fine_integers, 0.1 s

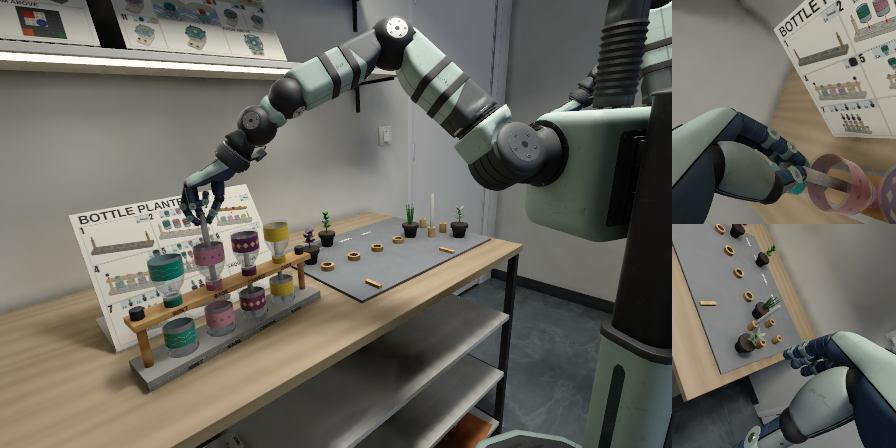R 388 -235 1133, 1 0 -100, 64 76 1, 81, tips 13 -10 103, 18 89 104, 3 90 105, -11 90 102. L 217 757 1058, -4 12 -99, -14 -98 -12, 1, tips 13 -34 103, 19 -44 105, 5 -52 106, -9 -34 49. Base. Camera -463 679 1218, 93 -24 -28, -27 -96 -5
38771,-23451,113310,10761,29436,46,8060,1253,-1036,10329,1774,8899,10427,331,8963,10528,-1054,8990,10218,21652,75651,105843,-30144,2110,665,126,1343,-3426,10307,1939,-4384,10520,458,-5238,10555,-855,-3397,4936,0,0,0

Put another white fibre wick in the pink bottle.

38840,-23492,113272,10764,29441,44,8060,1251,-1032,10330,1776,8897,10428,329,8961,10529,-1056,8988,10219,21684,75662,103094,-30138,2107,668,0,1301,-4125,10034,1903,-4254,10473,467,-4672,10343,-857,-3399,4993,-3,20,1
